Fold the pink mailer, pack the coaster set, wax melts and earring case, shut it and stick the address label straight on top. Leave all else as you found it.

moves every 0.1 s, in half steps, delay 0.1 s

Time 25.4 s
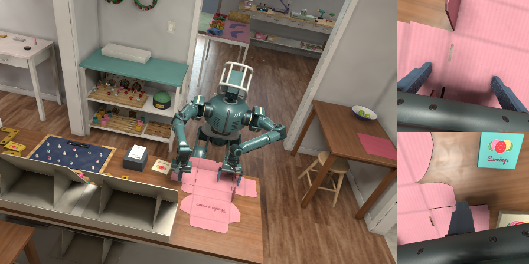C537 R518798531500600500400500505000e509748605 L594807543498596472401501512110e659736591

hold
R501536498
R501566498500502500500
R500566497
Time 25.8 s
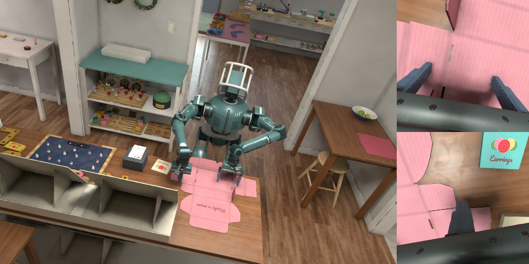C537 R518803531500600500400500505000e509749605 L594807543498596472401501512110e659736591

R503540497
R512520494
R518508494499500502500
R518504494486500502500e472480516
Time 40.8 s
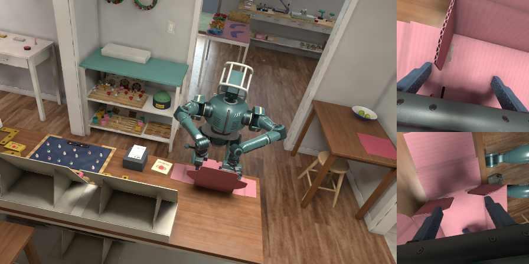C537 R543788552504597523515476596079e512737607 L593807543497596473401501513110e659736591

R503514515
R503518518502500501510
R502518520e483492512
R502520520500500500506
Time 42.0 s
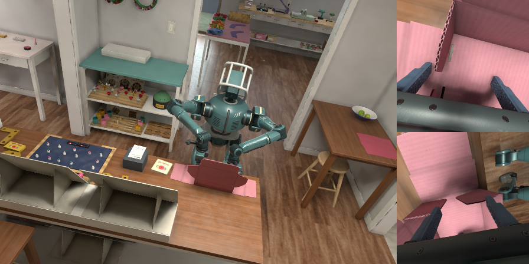C537 R544792559502600508515492598081e500731615 L593807543497596473401501513110e659737591

R497516485499500502500
R497516485497500500490
R497518485494500501500
R498518486492500501500
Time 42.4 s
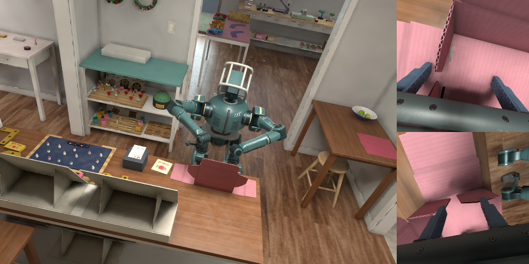C537 R543792557501600506515494599062e501732615 L593807543497596473401501513110e659737591

R497526488
R498532490
R498534493
hold
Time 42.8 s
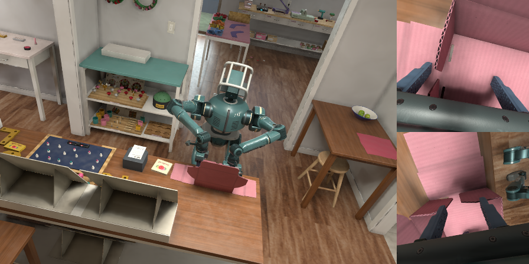C537 R543792556501600501516499599061e500732615 L593807543497596472401501513110e659737591

hold
R498536496507500501495
R498536496511500499489
R500534497516500500500
R500532497516500500496
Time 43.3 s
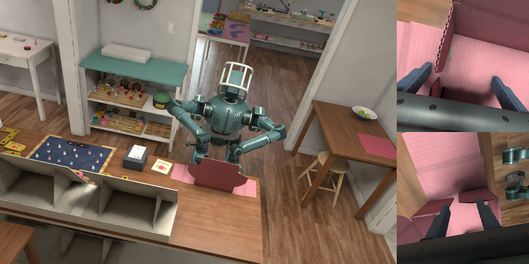C537 R544793556501600504516496599048e500732614 L593807543497596472401501513110e659737591

R498534496514500498500
R498530496512500497500
R498530496
R498530496506500499500
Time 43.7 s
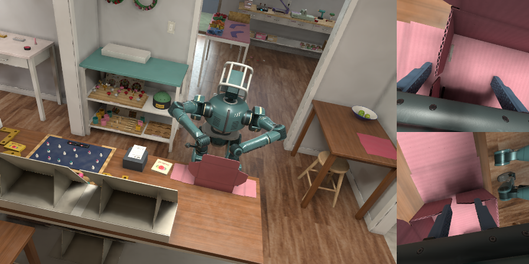C537 R544794556502599512516488598042e503734612 L593807543497596472401501513110e659737591

hold
hold
hold
L515488497510498500483
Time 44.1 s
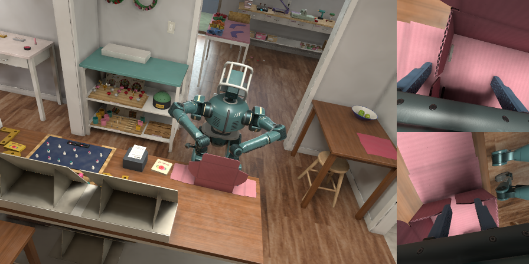C537 R544794556503599514516486598042e503735612 L593807543497596472401501513110e659737591

L528446497516498500465
R497530495 L533408493514498501500e522466518
L534406496516500500461
L542428490517500498500
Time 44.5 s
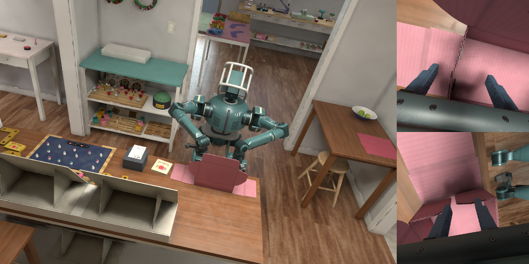C537 R544794556503599514516486598042e503735612 L599794544498598481401500513083e662733593

L550458486515500497462
L558480482514498498500
L565492480514500498462
L573504479512500497500
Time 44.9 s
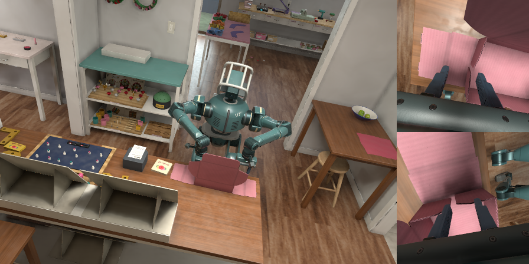C537 R544794556503599514516486598042e503735612 L610784541498600492401499512047e667731595

L582516478511500496468
L592532479508500496500e545516508
L595544481506500499476e552518511
L596552482
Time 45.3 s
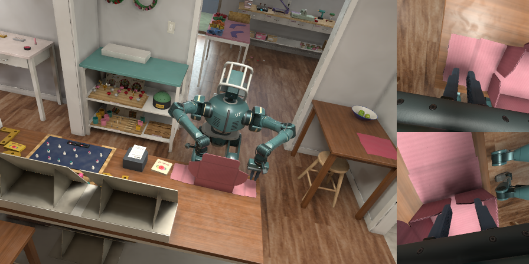C537 R544794556503599514516486598042e503735612 L629788538500600499401500513011e674734596

L589554484
L556536488
L518514494
hold
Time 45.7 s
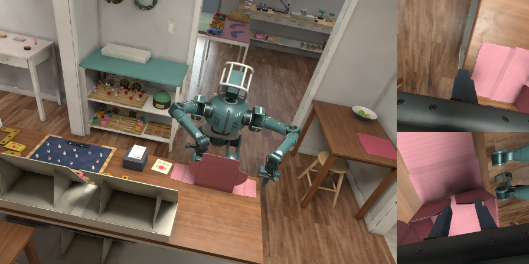C537 R544794556503599514516486598042e503735612 L644796536499600500401499513000e685740598

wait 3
L498504496
L497504495
hold
hold
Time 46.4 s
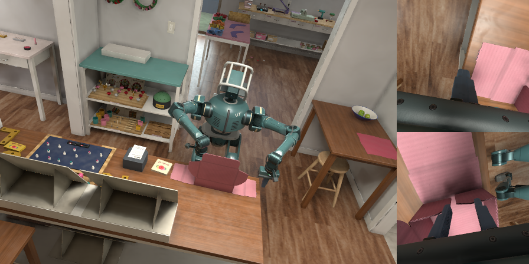C537 R544794556503599514516486598042e503735612 L644796536499600500401500513000e685740598

hold
L488536498501508498500
L480566499501516498500
L483566499500514500500
